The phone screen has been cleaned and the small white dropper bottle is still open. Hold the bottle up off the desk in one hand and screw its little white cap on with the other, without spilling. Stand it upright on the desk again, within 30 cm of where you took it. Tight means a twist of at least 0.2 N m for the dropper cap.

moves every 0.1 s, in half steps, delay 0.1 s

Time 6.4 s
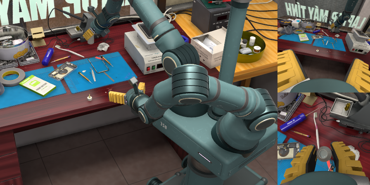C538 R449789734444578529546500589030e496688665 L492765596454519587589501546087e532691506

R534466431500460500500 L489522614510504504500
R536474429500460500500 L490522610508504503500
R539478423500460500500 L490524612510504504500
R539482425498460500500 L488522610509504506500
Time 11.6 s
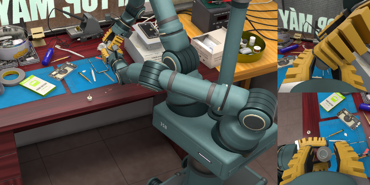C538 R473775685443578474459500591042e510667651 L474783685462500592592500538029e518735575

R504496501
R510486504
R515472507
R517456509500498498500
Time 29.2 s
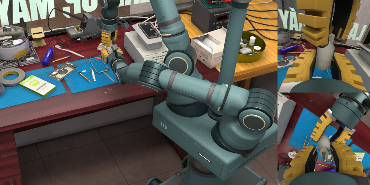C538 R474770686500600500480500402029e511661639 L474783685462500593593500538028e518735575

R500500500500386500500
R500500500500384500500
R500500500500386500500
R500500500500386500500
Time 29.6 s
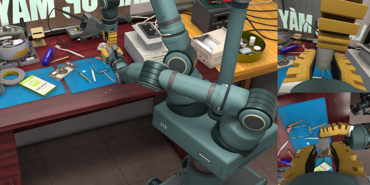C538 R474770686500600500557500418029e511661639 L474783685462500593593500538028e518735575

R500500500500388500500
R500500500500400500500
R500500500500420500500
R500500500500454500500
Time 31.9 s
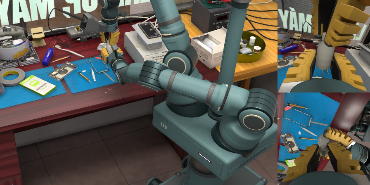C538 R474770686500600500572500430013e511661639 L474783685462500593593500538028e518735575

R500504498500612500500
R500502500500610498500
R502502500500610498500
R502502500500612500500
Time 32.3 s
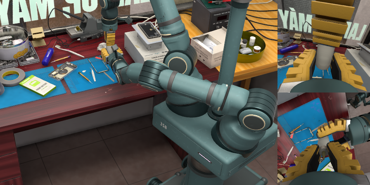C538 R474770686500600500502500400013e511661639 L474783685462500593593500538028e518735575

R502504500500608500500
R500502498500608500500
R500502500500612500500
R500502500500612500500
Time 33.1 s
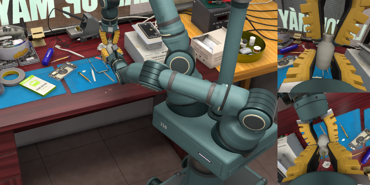C538 R474770686500600500400500494013e510661638 L474783685462500593593500538028e518735575

R502502500500612500500
R502502500498612500500
R500502498498610500500
R500504498500608498500
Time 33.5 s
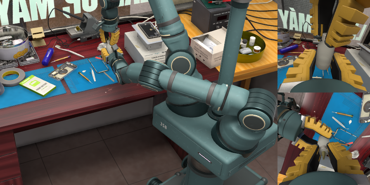C538 R474770686499600500425500566013e509661637 L474783685462500593593500538028e518735575

R500504498500604498500
R500502500500594500500
R500502500500572500500
R502502500500550500500
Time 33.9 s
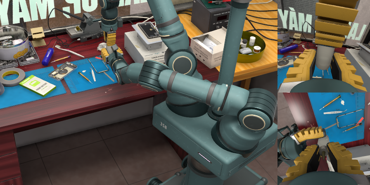C538 R474770686500600500482500598013e508661636 L474783685463500593593500537028e518735575

R500502500500526500500
R500502500500510500500
hold
hold
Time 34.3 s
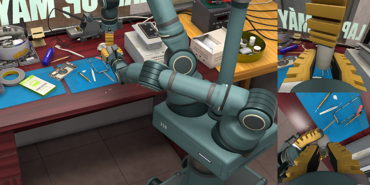C538 R474770686500600500497500600013e507662636 L474783685463500593593500537028e518735575

R500502500500514500500
R500502500500526500500
R500502500500530500500
R500502500500526500500
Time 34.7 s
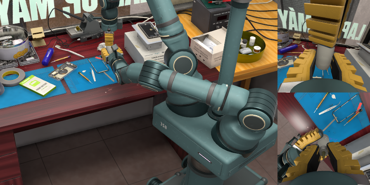C538 R474770686500600500507500600013e507662636 L474783685463500593593500537028e518735575

R500502500500518500500
hold
hold
L500500500500498500529
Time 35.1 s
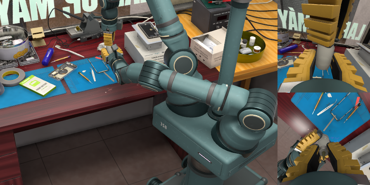C538 R474770686500600500516500599013e507662636 L474783685463500593593500537028e518735575

hold
hold
hold
hold
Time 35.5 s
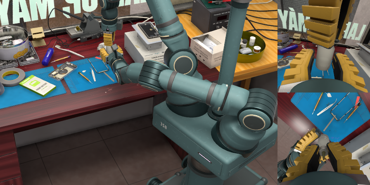C538 R474770686500600500517500598013e507662635 L474783685463500593593500537054e518735575

hold
R500498500 L500500498
R497492506500498500500 L504500488
R494486513500494500500 L510500477
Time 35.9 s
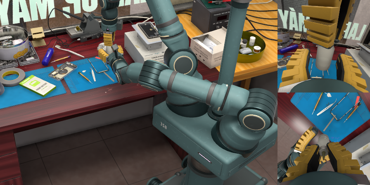C538 R474770686500600500517500599013e507662636 L474783685462500593593500538054e518735574

R488478526500490500500 L516500462
R479478541500486500500 L520500451
R470492558500480500500 L522500443
R462512573500474500500 L522500441
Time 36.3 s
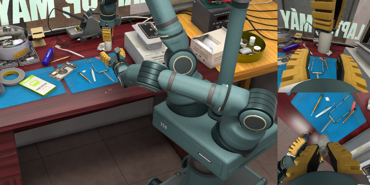C538 R471766692500600500509500600013e502665636 L478783676462500593593500538054e515730566

R458530582500470500500 L519502448
R460538585500470500500 L517502456
R460540585500470502500 L513500468
R458540584502470502500 L509500479
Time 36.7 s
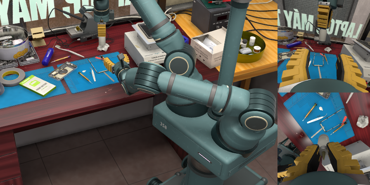C538 R462772709501600499489501599013e487679645 L482783666462500593593500538054e514726558

R458542584502470502500 L503500492
R458546584502470500500
R460550581502472500500
R461556575502472500500
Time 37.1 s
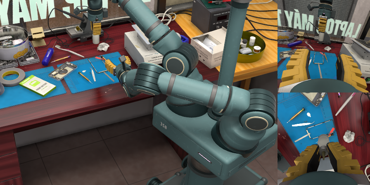C538 R454781726501600500468501595013e480697657 L482783664462500593593500538054e513726558

R467566567500474502500
R470574558500478502500 L500500500
R478574545502482500500
R483566530502488500500
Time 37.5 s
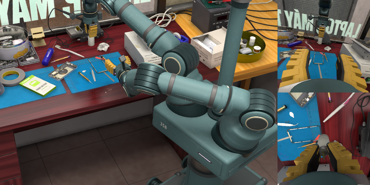C538 R447795739500600499452501588013e480718668 L482783664462500593593500538054e513726558

R489550516502492502500
R494536511502494502500
R497526508
R498522502
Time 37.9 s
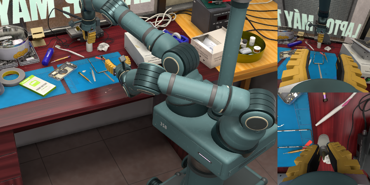C538 R446805742500600500447500585013e480727671 L482783664462500593593500538054e513726558

R498518500
R498514500
hold
hold
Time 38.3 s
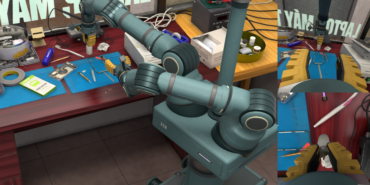C538 R445808743500600500447500585013e480729672 L482783664462500593593500538054e513726558

hold
hold
hold
hold
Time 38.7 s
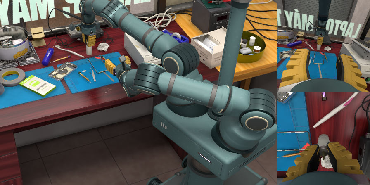C538 R445808743500600500447500585013e480729672 L482783664462500593593500538054e513726558

L500502500
hold
hold
hold
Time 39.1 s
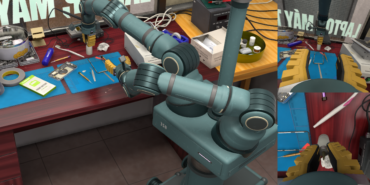C538 R445808743500600500447500585013e480729672 L482783664462500593593500538054e513726558

R500500500500500500538
hold
hold
hold
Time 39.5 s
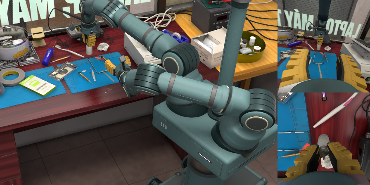C538 R445808743500600500447500585031e480729672 L482783664462500593593500538054e513726558

hold
hold
R502496498500500500513
R502488498
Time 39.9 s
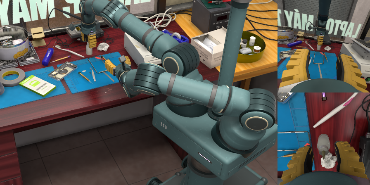C538 R445808743500600500447500585052e480729672 L482783664462500593593500538054e513726558

R503474496
R503460496
R506448491
R511436484
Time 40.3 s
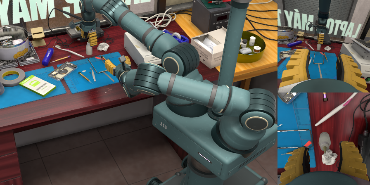C538 R446802742499600500447499585060e480722670 L482783664462500593593500538054e513726558

R521432471
R531438458
R534450453
R531460457
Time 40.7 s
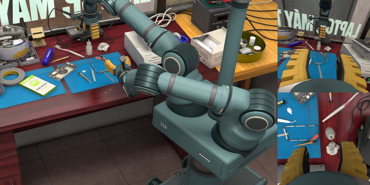C538 R451789735499600500447499585060e481704662 L482783664462500593593500538054e513726558

R524472467
R518480477
R510488486
hold
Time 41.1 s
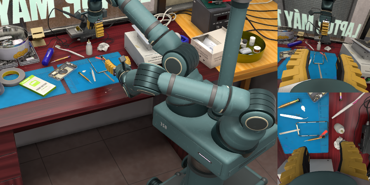C538 R455783729499600500447499585060e482696658 L482783664462500593593500538054e513726558

hold
R500500500
hold
hold
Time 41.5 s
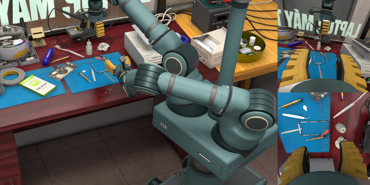C538 R456783728500600500447500585060e482696658 L482783664462500593593500538054e513726558

hold
hold
hold
hold
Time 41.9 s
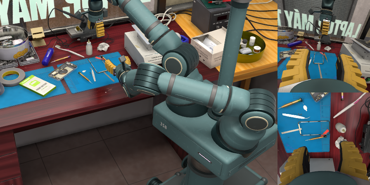C538 R456783728500600500447500585060e482696658 L482783664462500593593500538054e513726558

hold
hold
hold
hold
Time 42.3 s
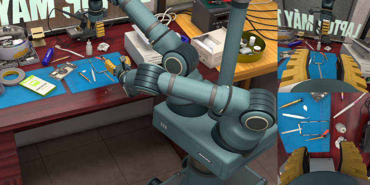C538 R456783728500600500447500585060e482696658 L482783664462500593593500538054e513726558

done
